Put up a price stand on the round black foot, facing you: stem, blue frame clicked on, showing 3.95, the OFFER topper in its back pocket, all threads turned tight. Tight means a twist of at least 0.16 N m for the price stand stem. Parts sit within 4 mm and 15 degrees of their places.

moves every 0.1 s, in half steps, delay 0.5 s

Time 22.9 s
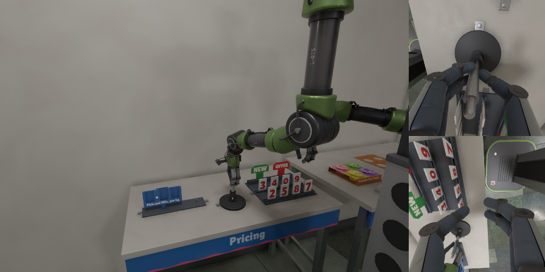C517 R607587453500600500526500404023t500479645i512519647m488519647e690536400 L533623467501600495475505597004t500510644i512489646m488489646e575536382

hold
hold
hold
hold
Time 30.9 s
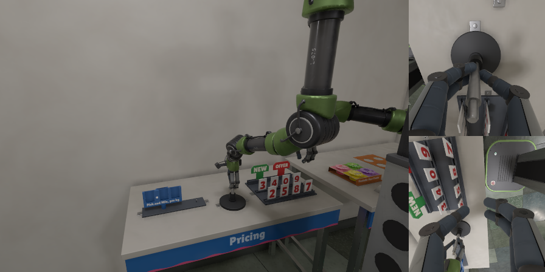C517 R607587453500600500526500404023t500479645i512519647m488519647e690536400 L533627467500600499487501599004t500512643i512491646m488488645e575536381

L504498498502654498500t500493497i500506498m500505498
L502498496500654498500t500492497i500507498m500506498
L502498496500656498500t500491496i500508497m500507497
L500498496500656498500
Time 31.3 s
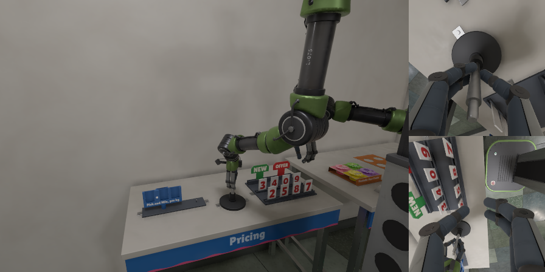C517 R607588453500600500526500404023t500479645i512519647m488519647e690536400 L533627467499600499559501581005t500512644i512492646m488489646e570536390

L499498494498656498500
L497498494498654500500
L498498496498654500500
L496498496498656500500
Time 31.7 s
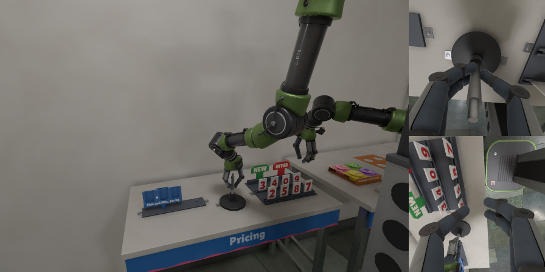C517 R607588453500600500526500404023t500479645i512519647m488519647e690536400 L533627467499600500599501517004t500512644i512492646m488489646e563534398

L496498496498656502500
L494498499498656502500
L494498499500656502500
L494498501500656502500
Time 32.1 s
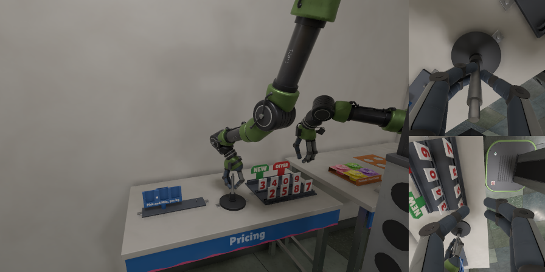C517 R607588453500600500526500404023t500479645i512519647m488519647e690536400 L533627466501600501568500427004t500512644i512493646m488489645e558531411

L494498503500656502500
L494498503500656502500t500492498i500505498m500505499
L494498505502656502500t500491497i500506497m500506498
L496498504502656502500i500507497
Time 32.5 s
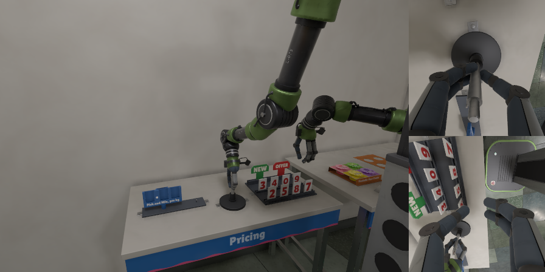C517 R607587453500600500526500404023t500479645i512519647m488519647e690536400 L533627466501600500487500401004t500512644i512493646m488489645e563531412

L499498506502656502500t500490496i500508497m500508497
L501498506502656502500
L500498504504648502500
L502498504504634502500
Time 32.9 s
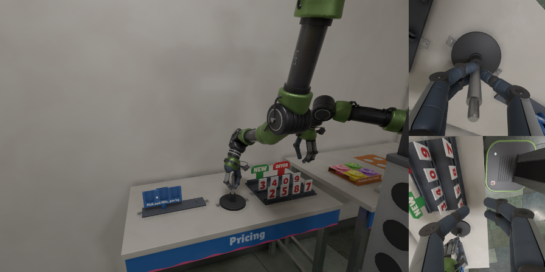C517 R607587453500600500526500404023t500479645i512519647m488519647e690536400 L532627466502600499415501448004t500512644i512492646m488489646e569534400

L500498504504610502500t500495498i500504498m500504498
L500498504504578504500t500499500i500499500m500500501
L500498502504540502500t500502500i500498500m500498500
L502498500502502502500t500503500i500498500m500498500
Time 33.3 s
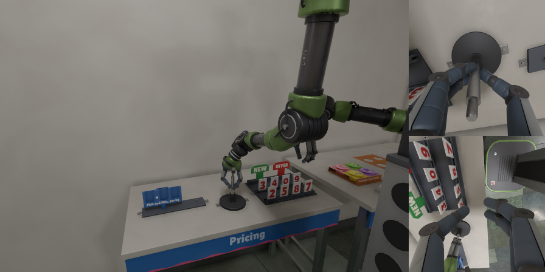C517 R607587453500600500526500404023t500479645i512519647m488519647e690536400 L532627466502600498403502523004t500512644i512492646m488489646e572536390

L502500498500464500500t500503500
L502500498500428500500t500501500
L500500498500402500500t500499500
L500498498500378500500t500499500
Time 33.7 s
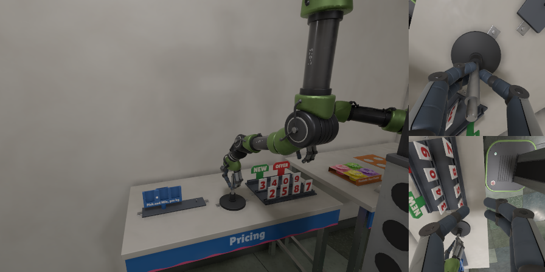C517 R607587453500600500526500404023t500479645i512519647m488519647e690536400 L532627467500600499432501573006t500512644i512490647m488487647e574536382

L500498498500362502500
L500498498500350502500
L500496498498344504500
L500496496498342502500i500500499
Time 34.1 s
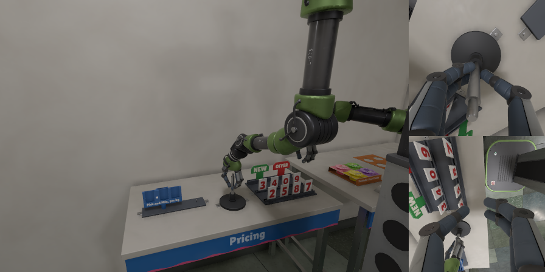C517 R607587453500600500526500404023t500479645i512519647m488519647e690536400 L532627466501600499414501552010t500514644i512489646m488486646e574536384

L502496496496342502500
L501496494496342502500
L503496494496342500500t500498499
L503496494496344500500i500501500
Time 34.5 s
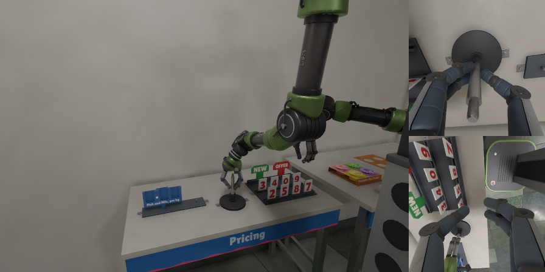C517 R607587453500600500526500404023t500479645i512519647m488519647e690536400 L532627466502600501401502485010t500514644i512488647m488486646e571536391

L504496496496344498500t500497499
L504496498496344498500i500501500
L504496498498344498500t500496499
L504496500498344498500i500501500
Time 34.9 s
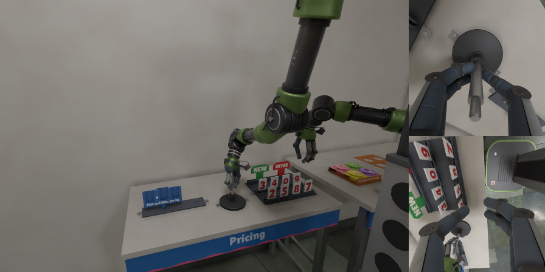C517 R607588453500600500526500404023t500479645i512519647m488519647e690536400 L532627466500600502459502409011t500515644i512488646m488486646e565532408

L506496499498344498500
L504496502500342498500t500495498
L502496502500342498500
L502496502500342498500
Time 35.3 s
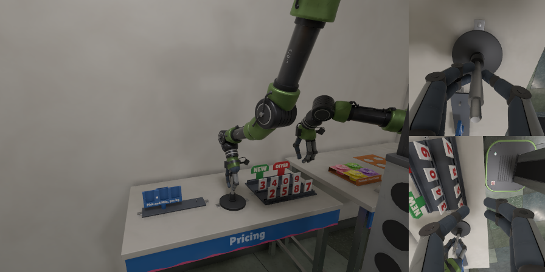C517 R607587453500600500526500404023t500479645i512519647m488519647e690536400 L533627466499600501545501410011t500515644i512489646m488486646e559530413

L500498502502344498500
L500498502502344498500i500499500
L500498500502344500500t500496499
L500498498502344500500
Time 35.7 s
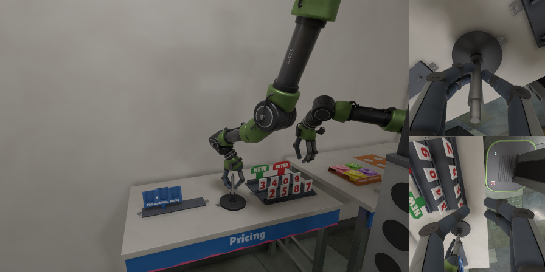C517 R607587453500600500526500404023t500479645i512519647m488519647e690536400 L533627466499600500594501467010t500514644i512489646m488486646e558531409

L500498498502344500500t500502501i500501501m500499500
L500498498502356500500t500504502i500503501
L500498498502372502500i500504500
L500496500504402502500t500503501i500505500
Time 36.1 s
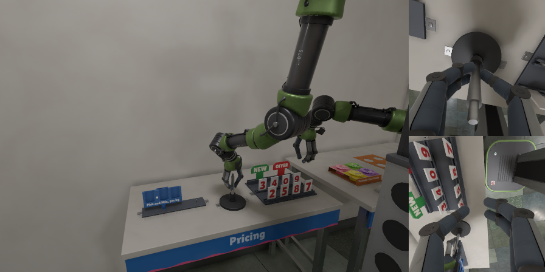C517 R607588453500600500526500404023t500479645i512519647m488519647e690536400 L533627467500600499579501562008t500513644i512489646m488485646e566535394

L502496502504430502500i500505500
L502496502504458502500t500496499i500502499m500503499
Lt500490497i500506497m500507498
Lt500486495i500510495m500510497
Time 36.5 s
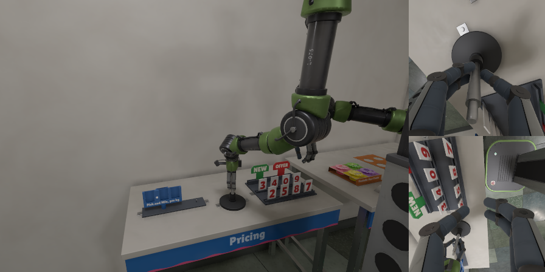C517 R607587453500600500526500404023t500479645i512519647m488519647e690536400 L532627467501600498507502600011t500515645i512491647m488484646e574536384

hold
Li500510496m500510497
Lt500491496
L502498500500506500500
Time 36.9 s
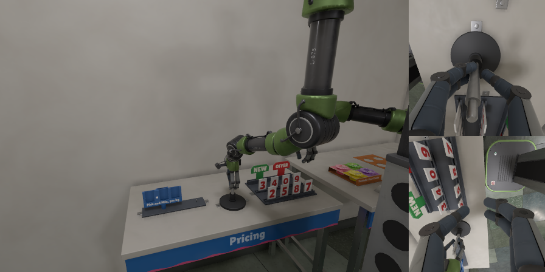C517 R607588453500600500526500404023t500479645i512519647m488519647e690536400 L532627467500600500475500597007t500513645i512492647m488485646e575536381

L504498500500518500500m500510496
L504498500498538498500
L504498500498566498500
L504498500500590498500
L506498499502610500500t500494498i500505498m500507498
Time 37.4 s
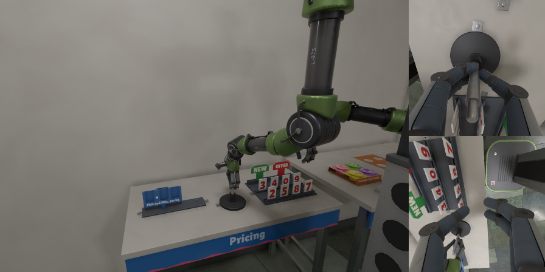C517 R607587453500600500526500404023t500479645i512519647m488519647e690536400 L532627467500600500474500597003t500511644i512494646m488486646e575536381

L506498497502630500500
L506498497502644498500
L506498497502652498500t500493497
L504498496502654498500
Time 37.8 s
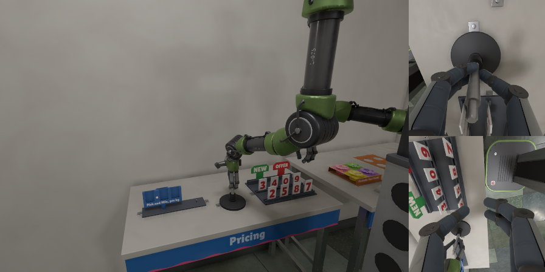C517 R607588453500600500526500404023t500479645i512519647m488519647e690536400 L532627467500600499498501600003t500511644i512495646m488487646e574536384

L502498496500654498500t500491496i500504498m500508497
L501498494500654498500t500490496i500505498m500509497
L499498494498654498500t500489495
L497498494498656498500
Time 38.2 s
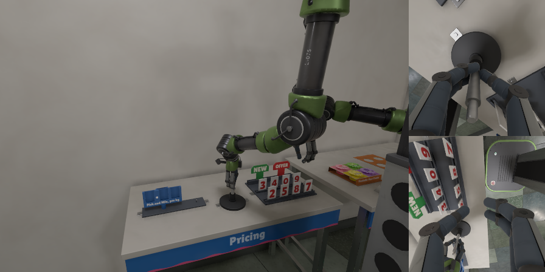C517 R607588453500600500526500404023t500479645i512519647m488519647e690536400 L533627467499600499566501575003t500511644i512496646m488487646e568535392

L497498494498656498500
L495498494498656500500
L494498497498654500500
L494498497498654502500
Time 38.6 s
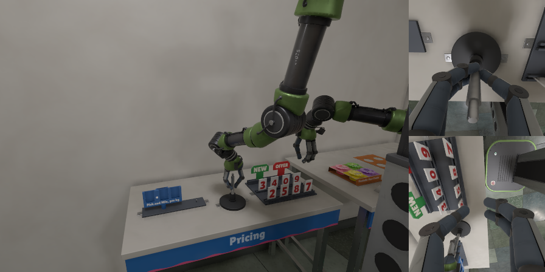C517 R607588453500600500526500404023t500479645i512519647m488519647e690536400 L534627467499600501600501497002t500512644i512496646m488488646e560533404

L492498499500656502500
L492498501500656502500
L492498503500656502500
L492498503500656502500
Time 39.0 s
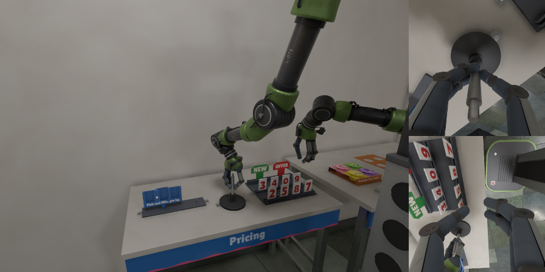C517 R607588453500600500526500404023t500479645i512519647m488519647e690536400 L534627466501600501569500428002t500511644i512496646m488488646e558531412

L492498505502658504500
L493498507502658504500
L495498507502658504500
L497498508502656502500t500490496m500510496
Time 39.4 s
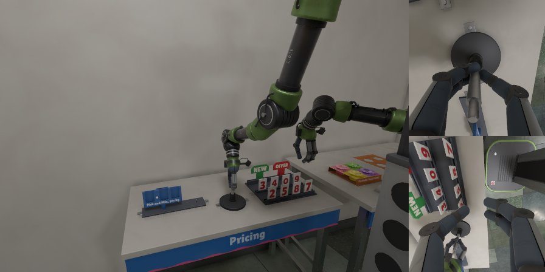C517 R607587453500600500526500404023t500479645i512519647m488519647e690536400 L533627465502600500478501402002t500511644i512496646m488488646e564532410

L499498508504656502500
L501498508504650502500
L501498506504636502500
L503498506504612502500t500494498i500503499m500506498
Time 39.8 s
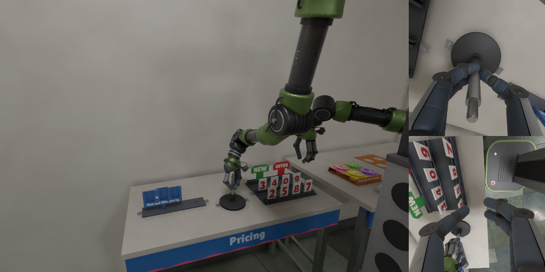C517 R607587453500600500526500404023t500479645i512519647m488519647e690536400 L532627465502600499411501455002t500511644i512496646m488488646e570535397

L501498506506582503500t500499500i500501500m500501500
L500498504506548501500t500501500i500499500m500499500
L502498504504510502500t500503500i500497500m500498500
L502498502502472500500t500504500i500497500m500497500
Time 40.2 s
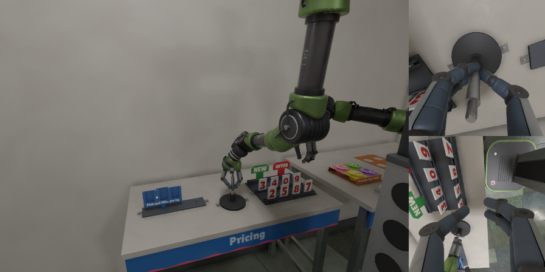C517 R607587453500600500526500404023t500479645i512519647m488519647e690536400 L532627466502600498405503530002t500511644i512496646m488488646e573536387

L502498502502434500500t500503500i500497500
L502498500502406500500t500501500
L502498502502384502500t500498500i500496501
L500496502500366504500i500495501
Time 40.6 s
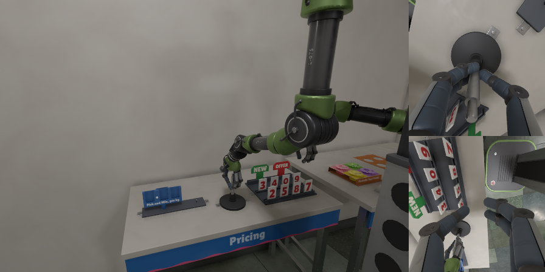C517 R607587453500600500526500404023t500479645i512519647m488519647e690536400 L532627466500600499434501575005t500512644i512495646m488486646e575536382

L500496502500352504500i500495501m500501500
L500496502500346504500i500495501
L500496502500342504500
L500496502498342502500
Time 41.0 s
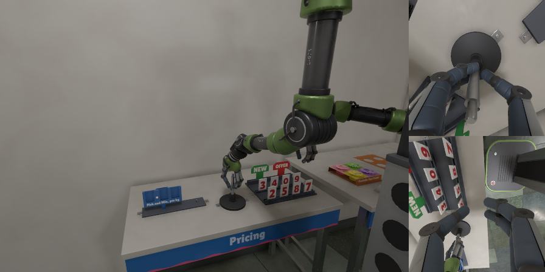C517 R607587453500600500526500404023t500479645i512519647m488519647e690536400 L532627466501600499416502554009t500516644i512495645m488484647e574536383

L500494500498342502500
L502494498498344500500
L502496496498344500500t500499499i500502500
L504496498498344500500
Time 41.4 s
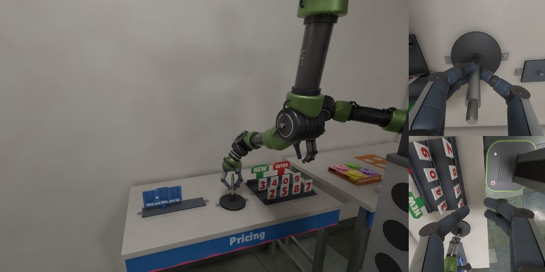C517 R607587453500600500526500404023t500479645i512519647m488519647e690536400 L532628466501600500402501478009t500514644i512491646m488484647e571535394

L504496498496344500500i500503500
L504496500498344498500t500498499
L502496500498344498500t500497499i500503499
L502496500500344498500
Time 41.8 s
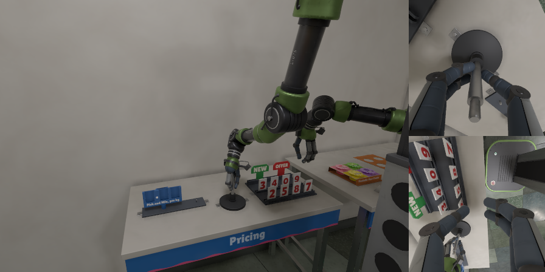C517 R607588453500600500526500404023t500479645i512519647m488519647e690536400 L533628466500600501465501406011t500515645i512488646m488485647e564532410

L502498500500344498500
L502498502500344498500t500497499
L502498502500344498500t500496498i500501499
L500498502500344500500
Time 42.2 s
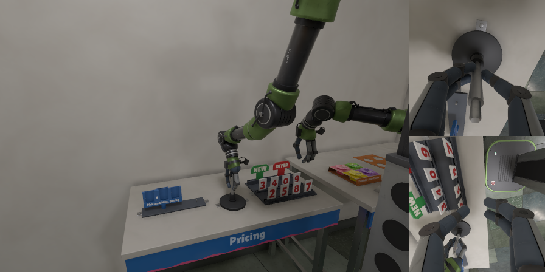C517 R607587453500600500526500404023t500479645i512519647m488519647e690536400 L533627466499600501541501409010t500515644i512490647m488485647e559530413

L500496502500344500500
L498496500502344500500t500497499
L498498500502344502500
L498498498502344502500t500503502i500498502m500501500
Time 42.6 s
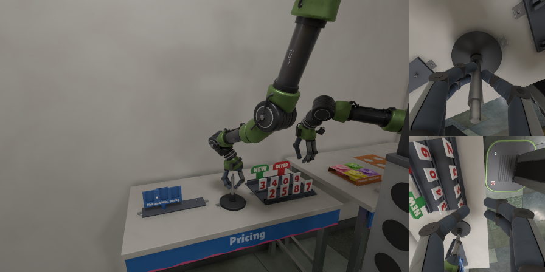C517 R607588453500600500526500404023t500479645i512519647m488519647e690536400 L533627466500600500596500474009t500515644i512492646m488485647e559532407

L500498498502352502500t500505502i500501502m500505500
L500498498502368502500i500502501
L500496500504394504500t500503501i500503500m500505500
L500496502504424504500t500499500i500501500m500502499
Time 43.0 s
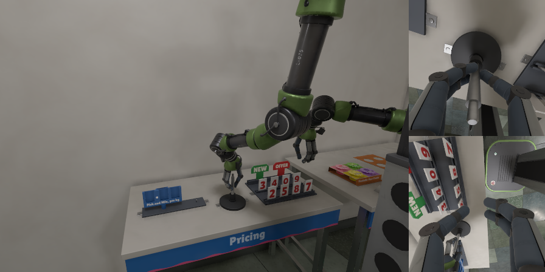C517 R607588453500600500526500404023t500479645i512519647m488519647e690536400 L533627467500600498582501558007t500513643i512493645m488484647e566535395

L502496504504452504500t500494498i500503498m500505497
Lt500489496i500506497m500509496
Lt500489495i500508496m500511495
Lm500511496
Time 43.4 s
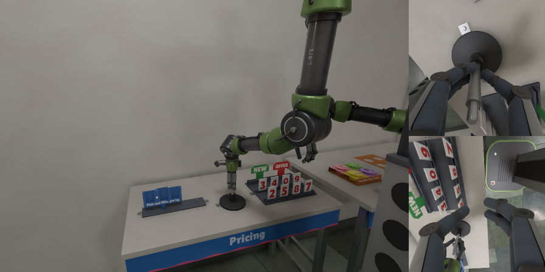C517 R607587453500600500526500404023t500479645i512519647m488519647e690536400 L532627467501600498503502600009t500517645i512495646m488487647e574536383

L502496502t500493497m500512496
hold
Lt500490495i500510495m500514494
L502496502500512502500t500479489i500518490m500523489
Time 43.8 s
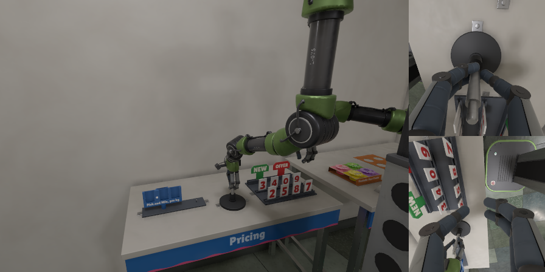C517 R607588453500600500526500404023t500479645i512519647m488519647e690536400 L532627467501600499475501597003t500512643i512496645m488487647e575536381

L502496502500530500500t500472482i500524485m500529484
L504496500500558500500i500520487
L504496500502584500500t500473483i500515491m500530484
L506494499502608502500t500475485i500511494m500528485
L506494497502622502500t500474484i500512493
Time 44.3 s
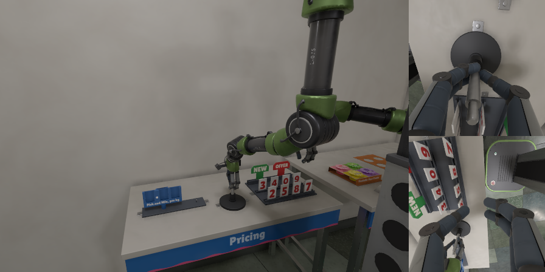C517 R607587453500600500526500404023t500479645i512519647m488519647e690536400 L532628467501600499476501597000t500511643i512499644m488488646e575536382

L504494498504630500500t500473483i500514492m500530484
L504494498502634498500
L502494496502636498500i500513492
L502494496502636500500
